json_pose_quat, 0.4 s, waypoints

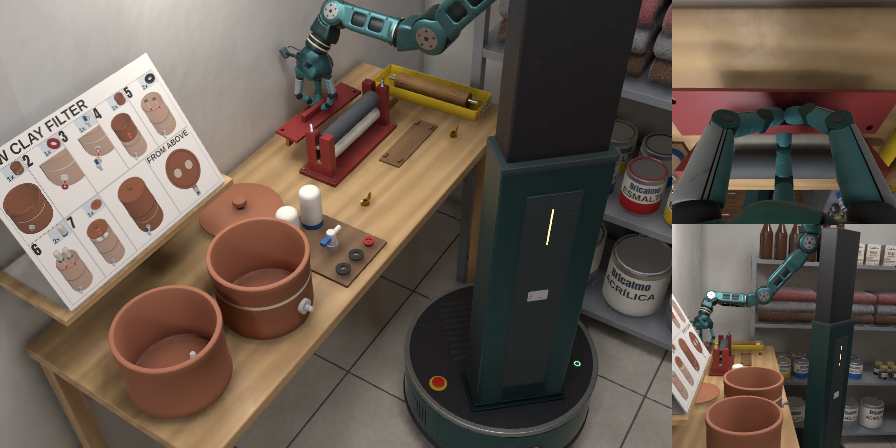R 370 426 888, 0 0 -100, 31 -95 0, 9, tips 0 -9 147, 8 5 147, -18 10 152. Base. Camera -1302 530 2021, 73 -6 -68, -13 -99 -6
{"arm": {"position": [0.370, 0.426, 0.888], "rotation": [0.000, -0.988, -0.156, -0.002], "gripper": 0.009, "thumb": [0.000, -0.009, 0.147], "index": [0.008, 0.005, 0.147], "middle": [-0.018, 0.010, 0.152]}, "base": [0.000, 0.000, 0.000]}

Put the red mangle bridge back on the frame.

{"arm": {"position": [0.370, 0.426, 0.930], "rotation": [-0.001, -0.988, -0.156, 0.000], "gripper": 0.000, "thumb": [0.000, 0.002, 0.140], "index": [-0.009, -0.005, 0.134], "middle": [0.012, -0.007, 0.131]}}
